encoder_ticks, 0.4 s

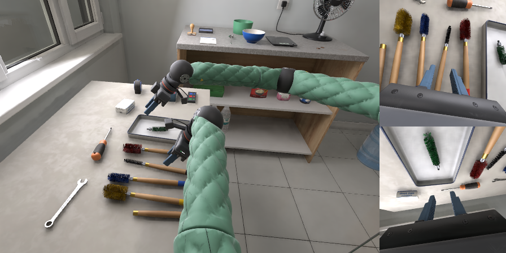R joints 71 53 -64 90 -115 62 20, 977 -384 118, 62 18 -77, -27 96 1, 36. L joints 85 11 -90 94 -130 85 84, 829 -185 67, 56 -1 -83, -2 -100 -1, 37. Torso joints 499. Camera 680 308 577, 14 -79 -59, -98 -20 4
2850,2655,1322,3075,743,2749,2275,36,3011,2175,1024,3118,574,3015,3000,37,499

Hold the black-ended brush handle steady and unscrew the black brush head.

2850,2655,1322,3075,743,2749,2275,36,2980,2173,1003,3102,537,2982,3001,37,499
